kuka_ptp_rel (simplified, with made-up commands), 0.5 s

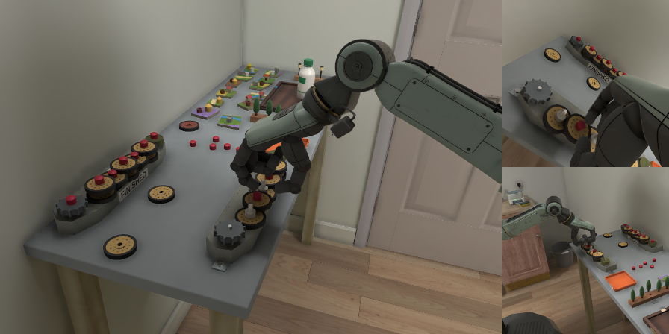R joints 0 -9 117 12 -73 -18, 503 60 805, 1 1 -100, 95 32 1, 13, tips 22 35 129, 22 82 137, 8 53 89, -13 49 79. Torso joints 653. Base. Camera 185 562 1198, 50 -70 -51, -80 -59 3

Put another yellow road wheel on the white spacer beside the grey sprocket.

PTP_REL {A1 -9.77, A2 6.48, A3 -4.75, A4 -7.23, A5 -0.49, A6 11.23}
GRIP(35.2)
SET_thumb({thumb_x -2.4, thumb_y -11.3, thumb_z 4.7})
SET_index({index_x -1.1, index_y 6.4, index_z -1.1})
